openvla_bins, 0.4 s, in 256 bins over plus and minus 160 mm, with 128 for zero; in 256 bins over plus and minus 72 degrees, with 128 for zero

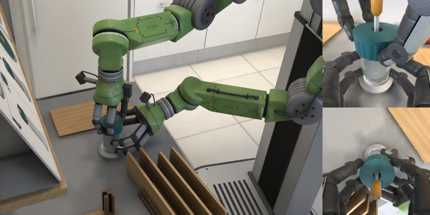R -131 42 1156, -7 78 63, 28 -59 76, 45, tips 18 -29 147, 18 32 147, -18 33 147, -18 -30 147. L -130 83 1193, -85 49 -21, -49 -57 66, 42, tips 18 29 146, 18 -29 146, -18 -30 146, -18 30 146. Camera 865, 6 -78 -63

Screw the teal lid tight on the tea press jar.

128 128 128 128 127 128 54 128 145 119 128 102 114 128 93 112 128 153 114 128 128 128 128 128 128 56 128 128 128 128 128 128 128 128 128 128 128 128
